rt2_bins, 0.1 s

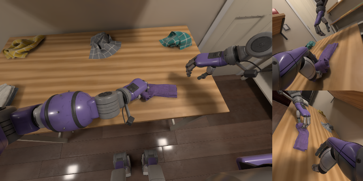R 412 -301 877, 0 0 -100, 53 84 0, 29, tips 15 25 124, 21 69 125, 4 69 125, -12 70 121. L 372 -59 822, 23 -24 -95, -64 70 -33, 12, tips 15 -33 124, 21 -60 125, 4 -61 125, -12 -58 122. Base. Head -6 63. Camera 147 -6 1300, 45 -4 -89, -10 -100 0

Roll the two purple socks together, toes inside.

0 128 128 128 128 128 128 177 128 128 128 128 128 128 128 128 128 128 128 128 128 128 128 124 124 128 255 128 128 128 128 128 128 128 128 128 128 128 128 128 128 128 128 128
